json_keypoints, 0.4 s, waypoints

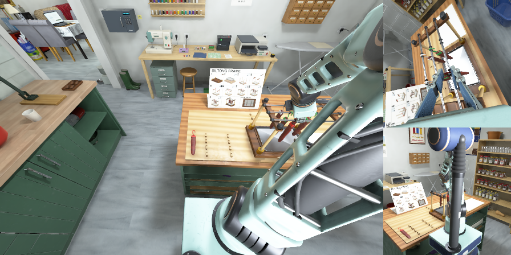R 428 -343 303, 31 -57 -76, -91 6 -41, 23. Base. Camera -3 138 718, 65 2 -76, 3 -100 0
{"arm": {"points": [391.4, -274.6, 394.3, 448.1, -343.9, 311.5, 408.8, -341.5, 293.8]}, "base": [0.0, 0.0, 0.000]}

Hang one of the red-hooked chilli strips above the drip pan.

{"arm": {"points": [383.4, -275.0, 376.5, 440.5, -343.9, 294.9, 410.5, -341.9, 279.2]}, "base": [0.0, -0.1, 0.000]}
